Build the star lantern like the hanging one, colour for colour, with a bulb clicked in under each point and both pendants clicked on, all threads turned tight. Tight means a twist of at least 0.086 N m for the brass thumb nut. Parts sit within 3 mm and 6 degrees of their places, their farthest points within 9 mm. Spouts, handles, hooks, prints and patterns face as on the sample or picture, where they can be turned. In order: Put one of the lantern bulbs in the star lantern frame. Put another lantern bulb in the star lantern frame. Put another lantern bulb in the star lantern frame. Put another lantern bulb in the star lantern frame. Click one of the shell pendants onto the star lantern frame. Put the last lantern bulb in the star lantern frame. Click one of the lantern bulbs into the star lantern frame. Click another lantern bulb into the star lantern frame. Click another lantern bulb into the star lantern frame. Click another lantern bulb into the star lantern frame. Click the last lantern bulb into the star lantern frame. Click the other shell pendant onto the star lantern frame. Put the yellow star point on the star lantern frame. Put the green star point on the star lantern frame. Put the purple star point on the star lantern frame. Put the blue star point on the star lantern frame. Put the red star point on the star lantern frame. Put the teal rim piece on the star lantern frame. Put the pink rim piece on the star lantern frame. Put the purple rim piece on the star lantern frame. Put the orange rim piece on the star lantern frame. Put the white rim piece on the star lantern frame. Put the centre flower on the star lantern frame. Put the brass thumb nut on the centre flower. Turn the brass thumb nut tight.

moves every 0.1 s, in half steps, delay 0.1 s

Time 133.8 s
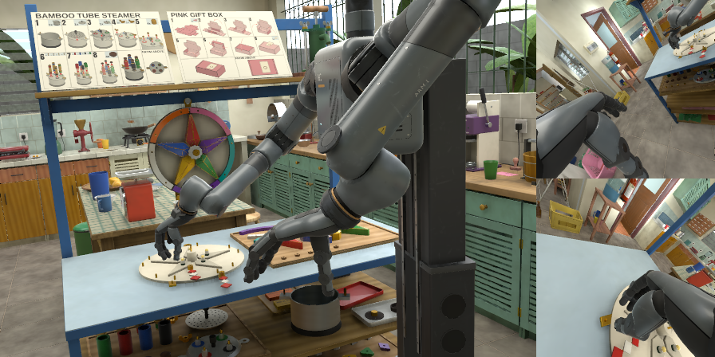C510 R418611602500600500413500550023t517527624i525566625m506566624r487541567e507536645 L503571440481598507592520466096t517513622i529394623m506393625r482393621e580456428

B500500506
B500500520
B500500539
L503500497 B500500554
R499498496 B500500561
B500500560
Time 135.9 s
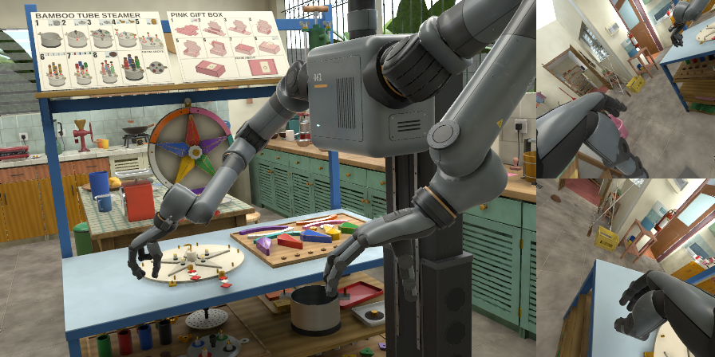C510 R409611569500600500401500513023t517527624i525566625m506566624r487541567e485530634 L532572427480598502598520491096t517513622i529394623m506393625r482393621e609456436

R523500582498462499500
R523498582500462500500
R524498580500462500500
R522500580498462499500
R522500580498462499500
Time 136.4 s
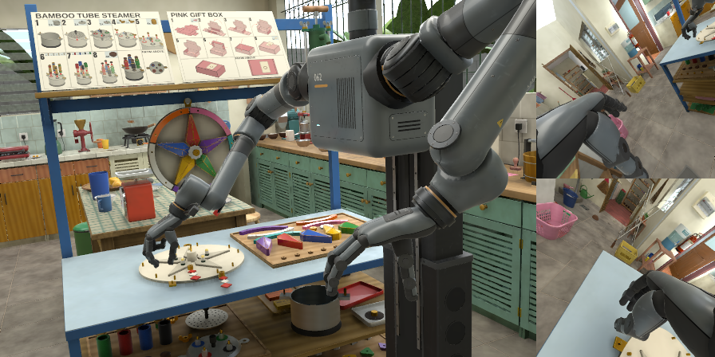C510 R416611591500600500403500478023t517527624i525566625m506566624r487541567e493513648 L533571428480598502598520491096t517513622i529394623m506393625r482393621e609456437

R524500580500462500500
R524500580500462500500
R524500580498462499500
R524500580499462498500
R523502578501464498500
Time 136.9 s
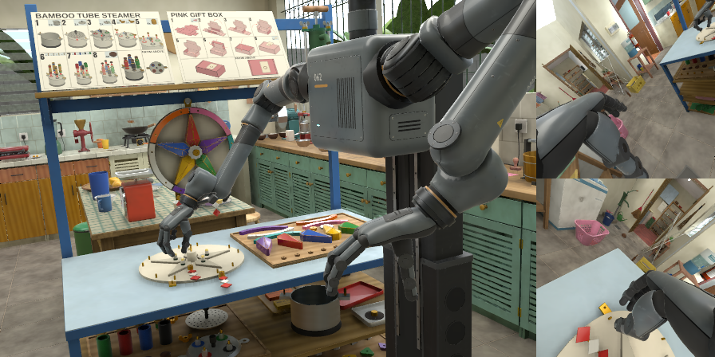C510 R422611613500600500417500444023t517527624i525566625m506566624r487541567e500503654 L533571428480598502598520491096t517513622i529394623m506393625r482393621e609456437

R518514566500468500500
R516530553500474500500
R511548533500484500500
R506558516500492500500
R501550504
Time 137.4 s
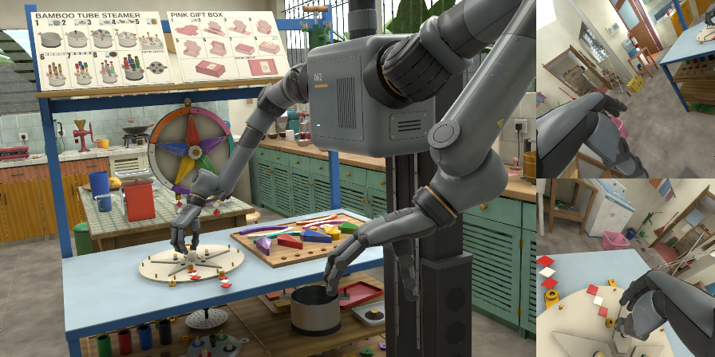C510 R427617629500600500434500424023t517527624i525566625m506566624r487541567e502507654 L533571428480598502598520491096t517513622i529394623m506393625r482393621e609456437

R500530500
R501514498
R501502498500500500500
R500500500
hold
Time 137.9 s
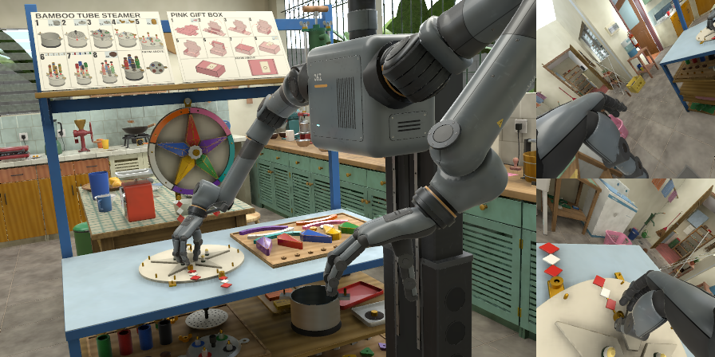C510 R427625629500600500436500424023t517527624i525566625m506566624r487541567e502514652 L533572428480598502598520491096t517513622i529394623m506393625r482393621e609456437

R500500500
R500502500
R498510501
R498518501500502500500
R498520501
R498518501
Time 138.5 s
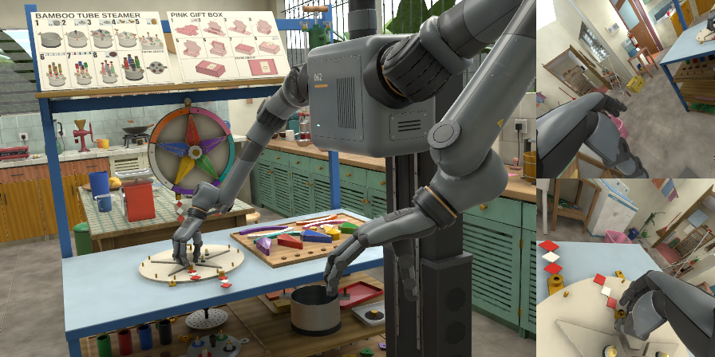C510 R427627629500600500435500424023t517527624i525566625m506566624r487541567e501517651 L533572428480598502598520491096t517513622i529394623m506393625r482393621e609456437

R500512500
hold
hold
Rt500505500i500498500m500498500
Rt500507500i500495500m500496500
Rt500507500m500496500
